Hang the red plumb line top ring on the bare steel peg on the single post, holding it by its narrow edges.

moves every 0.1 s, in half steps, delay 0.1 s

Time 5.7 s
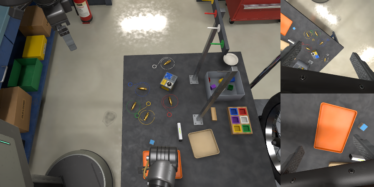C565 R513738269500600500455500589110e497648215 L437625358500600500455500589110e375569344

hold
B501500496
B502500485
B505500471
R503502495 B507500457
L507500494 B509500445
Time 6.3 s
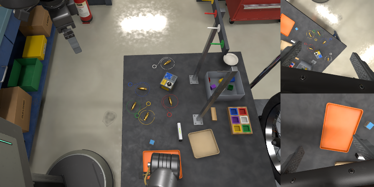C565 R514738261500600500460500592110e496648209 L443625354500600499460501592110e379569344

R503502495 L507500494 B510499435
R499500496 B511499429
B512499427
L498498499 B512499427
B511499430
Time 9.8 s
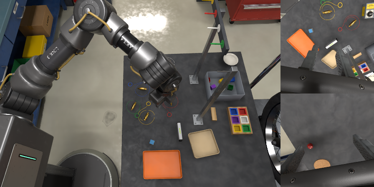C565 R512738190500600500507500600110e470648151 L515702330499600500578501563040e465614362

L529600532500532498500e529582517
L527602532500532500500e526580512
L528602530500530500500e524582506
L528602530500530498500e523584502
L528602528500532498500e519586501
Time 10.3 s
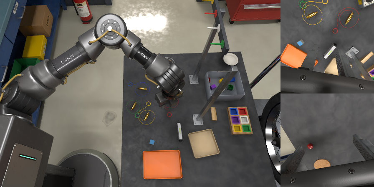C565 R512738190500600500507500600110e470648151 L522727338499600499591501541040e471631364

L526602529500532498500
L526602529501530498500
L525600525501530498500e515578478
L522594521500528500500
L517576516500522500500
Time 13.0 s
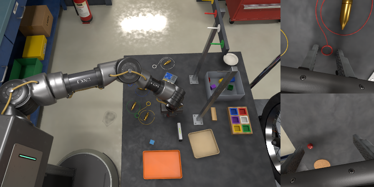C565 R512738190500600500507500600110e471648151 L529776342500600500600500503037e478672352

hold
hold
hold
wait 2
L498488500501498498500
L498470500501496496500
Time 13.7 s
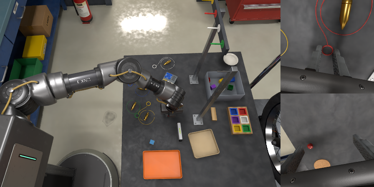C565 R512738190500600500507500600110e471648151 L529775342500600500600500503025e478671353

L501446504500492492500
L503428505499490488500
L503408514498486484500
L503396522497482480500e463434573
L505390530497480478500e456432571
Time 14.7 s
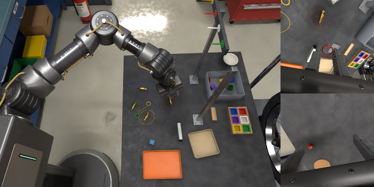C565 R512738190500600500507500600110e470648151 L531726354534594500589468532025e458643384

L506388523492482477500
L504390516493482479500
L502388508493482479500
L500388502490482478500e464466519
L500390500490484478500e465466517
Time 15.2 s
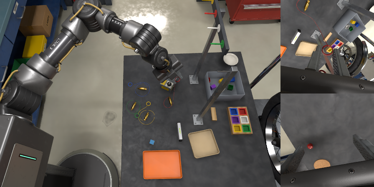C565 R512738190500600500507500600110e470648151 L532696358552585500574454549025e447635392

L500390500488484476500e469470514
L500400502488484478500
L500412500488484478500
L502428500488486476500
L502440500486486477500
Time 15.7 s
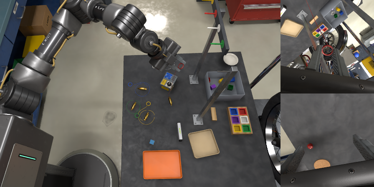C565 R512738190500600500507500600110e471648151 L532671358569573501556447564025e439630396

L500446500486486477500
L498448500486486477500
L500448500484488477500
L501446498484488477500
L504444493484490477500e482496509
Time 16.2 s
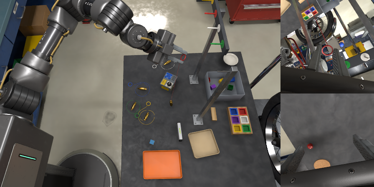C565 R512738190500600500507500600110e471648151 L532659358581559501538447576025e435631399

L507442486483490475500
L511444477483490475500
L513452470482492478500
L514464466482492478500
L516474465482494476500
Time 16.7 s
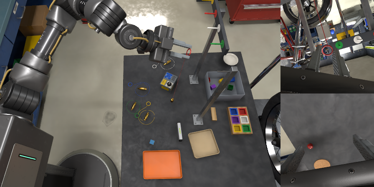C565 R512738190500600500507500600110e471648151 L535645353591541501520453586025e434629399

L516486467482494476500
L514494467482494476500
L514498467482496476500
L514502467482496476500
L514506467480498476500
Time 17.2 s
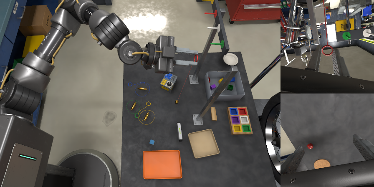C565 R512738190500600500507500600110e471648151 L540643343598518501505467594025e438634398

L514508466480498478500
L514508467482498480500e519528495
L513508468487500483500e515522494
L510506473490500486500e515522494
L507502480493500489500
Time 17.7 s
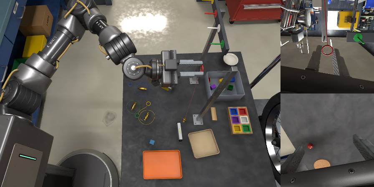C565 R512738190500600500507500600110e471648151 L543645336600503501499480598025e442639396

hold
hold
hold
hold
hold
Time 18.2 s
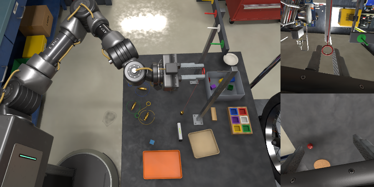C565 R512738190500600500507500600110e471648151 L544645334600500501499482598025e444642396

hold
hold
hold
hold
hold
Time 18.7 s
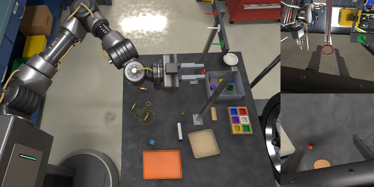C565 R512738190500600500507500600110e471648151 L544645334600500501499482598025e444642396

L510498499
L520498499
L529498499
L535500499
L537500501
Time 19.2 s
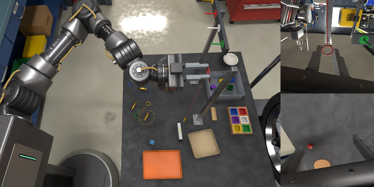C565 R512738190500600500507500600110e471648151 L549645334600500501499482598025e446642395

L537502501
L535502501
L531504500
L525502500e514494488
L518504499
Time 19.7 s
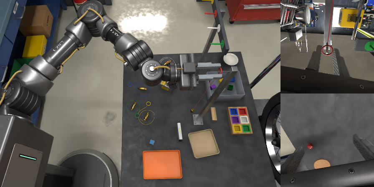C565 R512738190500600500507500600110e471648151 L558646334600500501499482598025e450643391

L512504499
L506510499
L504506499
L502504501
L500502500
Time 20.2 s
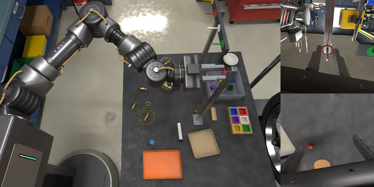C565 R512738190500600500507500600110e471648151 L561647334600500501499482598025e452643390

hold
hold
hold
hold
hold
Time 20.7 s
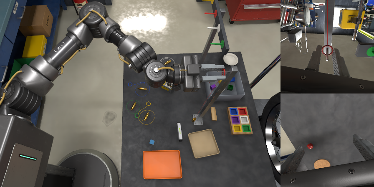C565 R512738190500600500507500600110e471648151 L561648334600500501499482598025e452643390

hold
hold
hold
hold
hold
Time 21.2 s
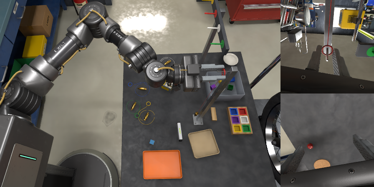C565 R512738190500600500507500600110e471648151 L561648334600500501499482598025e452643390

L500500500498500500525
hold
hold
hold
hold
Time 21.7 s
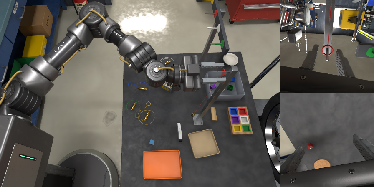C565 R512738190500600500507500600110e471648151 L561648334600500501499483599046e452643390

hold
L496500499
L485500500
L475498500
L461498500
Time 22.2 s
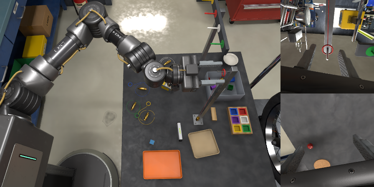C565 R512738190500600500507500600110e471648151 L558648334600500501499483599050e451643391

L447498501
L432500501
L424498501e461494526
L419498498
L423498497
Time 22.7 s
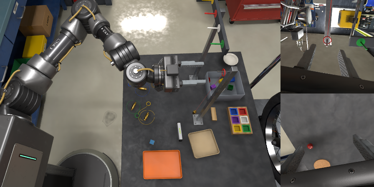C565 R512738190500600500507500600110e471648151 L543647334600500501499483599050e444644396

L438500499
L457500501
L478500502
hold
hold
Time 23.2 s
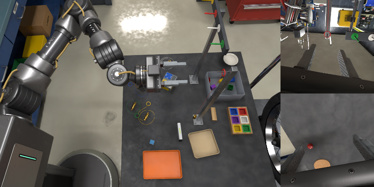C565 R512738190500600500507500600110e470648151 L531647334600500501499483599050e438643400

hold
hold
L500500498
hold
hold
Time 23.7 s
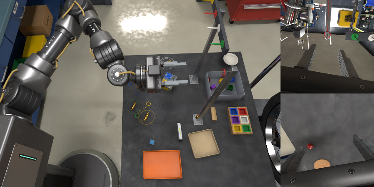C565 R512738190500600500507500600110e470648151 L531648334600500501499483599050e438642399

hold
hold
hold
hold
hold
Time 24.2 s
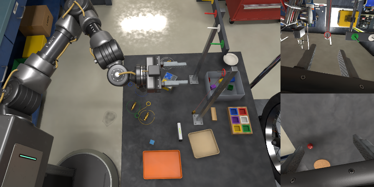C565 R512738190500600500507500600110e470648151 L531648334600500501499483599050e438642399

hold
hold
hold
hold
hold
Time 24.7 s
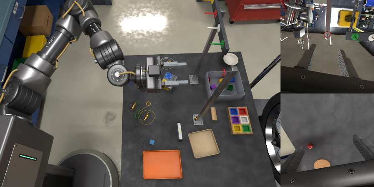C565 R512738190500600500507500600110e470648151 L531648334600500501499483599050e438642399

hold
hold
hold
hold
hold
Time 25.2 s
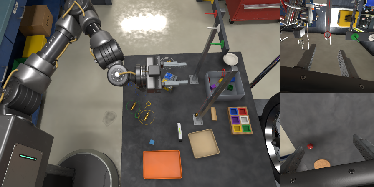C565 R512738190500600500507500600110e470648151 L531648334600500501499483599050e438642399

hold
hold
hold
hold
hold
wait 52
done
